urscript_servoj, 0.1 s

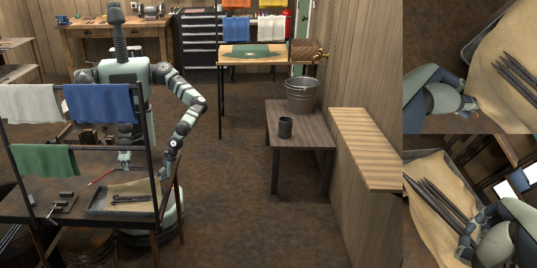R joints 107 -10 50 85 56 20 12, 544 30 820, 6 -1 -100, 99 -8 6, 0, tips 15 29 90, 16 46 92, 6 38 53, -8 36 48. L joints 60 41 114 76 61 4 22, 566 142 776, 14 -90 -41, -22 -43 88, 0, tips 12 -39 105, 19 -44 106, 3 -38 104, -11 -38 102. Torso joints 691. Base. Camera 1912 309 1724, -88 4 -47, 7 100 -4
servoj([1.8682, -0.1807, 0.8655, 1.4886, 0.9781, 0.3489, 0.2049]) # right
rq_move(254) # right
set_thumb([0.015, 0.029, 0.090]) # right
set_index([0.016, 0.046, 0.092]) # right
set_middle([0.006, 0.038, 0.053]) # right
set_ring([-0.008, 0.036, 0.048]) # right
servoj([1.0444, 0.7092, 1.9885, 1.3219, 1.0584, 0.0714, 0.3780]) # left
rq_move(255) # left
set_thumb([0.012, -0.039, 0.105]) # left
set_index([0.019, -0.044, 0.106]) # left
set_middle([0.003, -0.038, 0.104]) # left
set_ring([-0.011, -0.038, 0.102]) # left
set_torso([0.691])
set_base([0.000, 0.000, 0.0000])

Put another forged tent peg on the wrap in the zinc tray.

servoj([1.8540, -0.1627, 0.8218, 1.3950, 0.8857, 0.3180, 0.0870]) # right
rq_move(255) # right
set_thumb([0.016, 0.034, 0.088]) # right
set_index([0.017, 0.041, 0.090]) # right
set_ring([-0.008, 0.035, 0.048]) # right
servoj([1.0442, 0.7097, 1.9885, 1.3222, 1.0583, 0.0709, 0.3771]) # left
set_thumb([0.017, -0.071, 0.088]) # left
set_index([0.015, -0.021, 0.095]) # left
set_middle([0.004, -0.031, 0.100]) # left
set_base([0.000, 0.000, -0.0002])
